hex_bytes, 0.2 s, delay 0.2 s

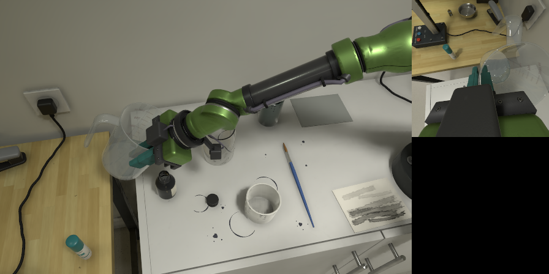R -128 536 332, -74 67 -2, -14 -13 98, 9. Camera 667, 1 81 59, 100 -2 0

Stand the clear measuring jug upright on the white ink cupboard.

7059927757FD64683CFFF
